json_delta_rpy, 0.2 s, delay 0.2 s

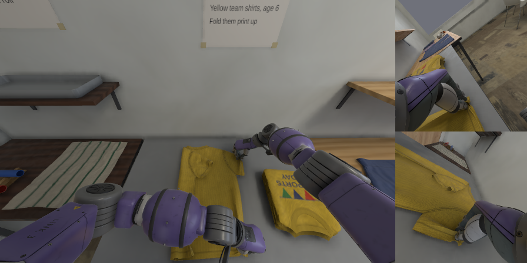R 617 -223 17, 1 0 -100, 37 93 0, 0, tips 15 39 125, 21 52 126, 4 49 125, -13 47 122. L 245 -154 16, 0 0 -100, 0 100 0, 0, tips 15 -36 125, 21 -50 125, 5 -49 125, -13 -47 122. Base. Head 0 40. Camera 164 0 582, 77 0 -64, 0 -100 0

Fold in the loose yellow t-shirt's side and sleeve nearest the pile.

{"right": {"position": {"x": -0.9, "y": 0.2, "z": 3.2}}, "left": {"position": {"x": -0.1, "y": 0.2, "z": 1.1}, "rotation": {"roll": -0.6, "pitch": -0.1, "yaw": 0.0}}}
